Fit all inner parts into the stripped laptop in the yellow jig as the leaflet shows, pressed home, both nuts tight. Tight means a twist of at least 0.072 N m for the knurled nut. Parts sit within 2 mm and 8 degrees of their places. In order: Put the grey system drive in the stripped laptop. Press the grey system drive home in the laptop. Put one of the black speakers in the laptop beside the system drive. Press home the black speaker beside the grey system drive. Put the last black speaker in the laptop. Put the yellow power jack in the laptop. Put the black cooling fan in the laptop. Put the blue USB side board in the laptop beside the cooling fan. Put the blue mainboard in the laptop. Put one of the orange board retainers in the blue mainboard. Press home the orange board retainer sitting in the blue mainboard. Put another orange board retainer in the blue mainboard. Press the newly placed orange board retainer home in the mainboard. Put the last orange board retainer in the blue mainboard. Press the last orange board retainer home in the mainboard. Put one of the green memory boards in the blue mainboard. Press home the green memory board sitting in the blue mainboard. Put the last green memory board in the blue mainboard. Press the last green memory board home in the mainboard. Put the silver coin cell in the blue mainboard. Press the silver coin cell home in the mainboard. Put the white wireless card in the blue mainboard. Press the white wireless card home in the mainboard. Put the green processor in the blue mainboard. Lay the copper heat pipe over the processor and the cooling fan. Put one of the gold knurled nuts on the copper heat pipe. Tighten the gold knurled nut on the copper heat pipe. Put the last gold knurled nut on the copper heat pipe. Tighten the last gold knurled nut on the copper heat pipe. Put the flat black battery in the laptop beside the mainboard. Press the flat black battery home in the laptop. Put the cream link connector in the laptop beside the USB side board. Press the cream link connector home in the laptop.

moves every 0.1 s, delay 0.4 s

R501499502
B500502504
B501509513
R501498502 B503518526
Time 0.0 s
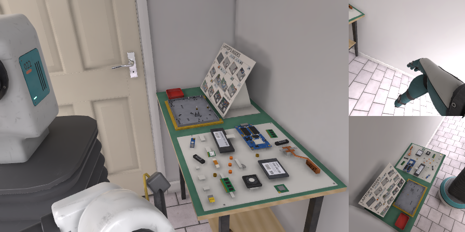C527 R516595296500600500600500500096t515488623i521606624m504606625r487607622l472604602e414551273

B504527539
B504535550
B505542560
B505547567
B505549572
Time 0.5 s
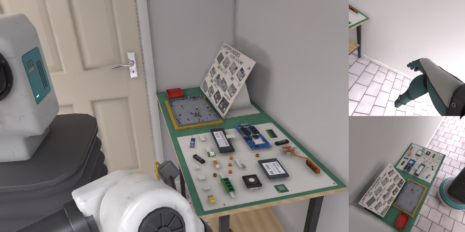C527 R523595310500600501600500507096t515488623i521606624m504606625r487607622l472604602e423551280

B504551575
B504552576
B505550573
B505548569
B504543563
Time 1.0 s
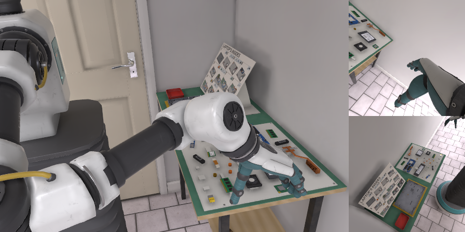C527 R543595369500600500595500533096t515488623i521606624m504606625r487607622l472604602e454551314

B504537554
B504530544
B503522532
B501513519
hold
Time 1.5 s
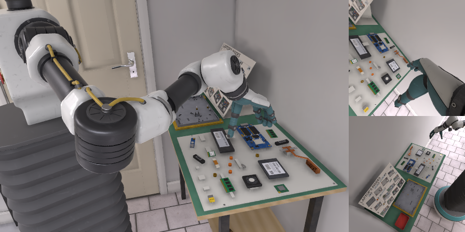C527 R546595429500600500584500555096t515488623i521606624m504606625r487607622l472604602e474551353

hold
hold
hold
hold
hold
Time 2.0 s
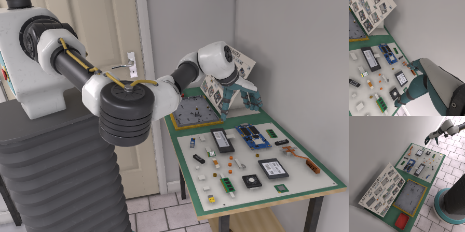C527 R545595444500600500580500560096t515488623i521606624m504606625r487607622l472604602e477551364

hold
hold
hold
R500499501
hold
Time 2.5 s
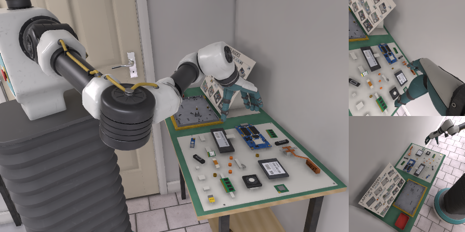C527 R545595444500600500580500560096t515488623i521606624m504606625r487607622l472604602e477551364

hold
hold
hold
hold
Ri501500500r500492501l500499501
Ri502500500m501500500r500462496l502480507
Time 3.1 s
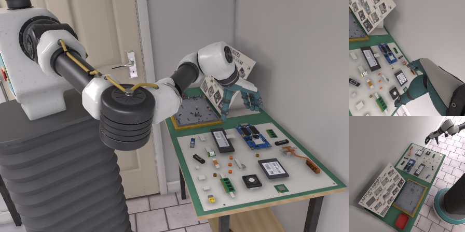C527 R545595444500600500580500560096t515488623i521606624m504606625r487607622l472604602e477552364

Rm502500500r502437471l505448498
Ri502500500m502500500r502446450l507437471
Rr502472451l505457452
Rr501495472l502486460
Rl501500484
Rr500501497l501500498
R502501501500501500500t500511501i500492501m500488500r500500498l500500498
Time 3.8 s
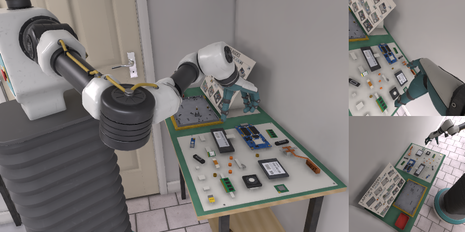C527 R545595444500600500580500560096t515488623i523605624m506606625r489541585l478543590e477552364

R506506501500503500500t500512501
R511514502500505500500t500507501i500493501
R516522503500507500500t500501500m501500500
R521527503500510500500t500508501i500495501m500496500r500500499l501500498
R527535503499513499500t500504500i500499500m500498500r501500500l501500499
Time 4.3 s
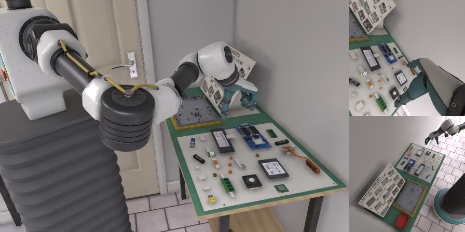C527 R545596443500600500581500559092t515493624i524601625m506600625r490540567l479539561e476560367

R533544502499516499500t500513501i499495501m500493500r500500498l501501498
R536549502499517499500t500497499i500500499m500501500r500500501l500500501
R537550502499517499500l500500501
R535546501499516499500t500493499r500500501
R531542500499515499500
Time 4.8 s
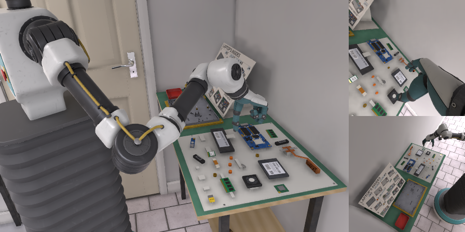C527 R557611445500600501590500544076t515503625i524594626m506593625r490540566l479539559e473590393

R523536500500511499500m500501500
R514529500500507498500
R507520498499504498500
R501513498
R499505499500501499500
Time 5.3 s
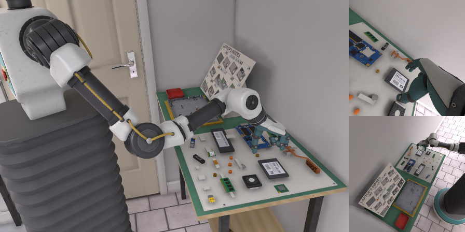C527 R575636446498600500599501517079t515500624i524594625m506594625r490540566l479539560e476595418

hold
hold
hold
hold
hold
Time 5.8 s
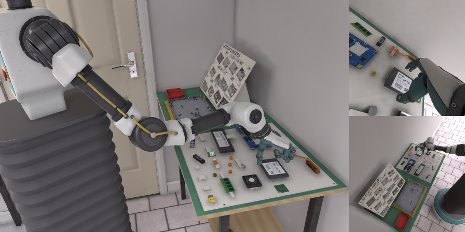C527 R578645446500600500599500512080t515499624i524594625m506594625r490540566l479539560e476595421

hold
hold
hold
R498496500
hold
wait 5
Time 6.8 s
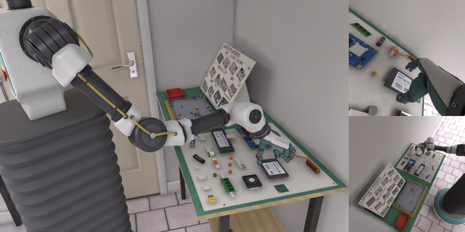C527 R578645446500600500599500512080t515499624i524594625m506594625r490540566l479539560e476595421

R499502499
R500507498
R500510499
R500510500
R499508500
R498506500
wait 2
R499498500
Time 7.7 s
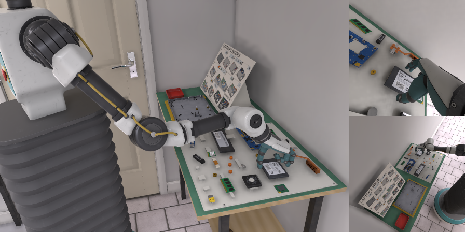C527 R578650446500600500599500512080t515499624i524594625m506594625r490540566l479539560e476595422

Rt500512500i500488500m500488500
hold
Rt500504500i500499500m500497500
Rt500505500i499500500m500501499r500500499l500500499
Rt501513500i499497500m500498499r500500497l501500497
Rt501518499i499492500m500493499
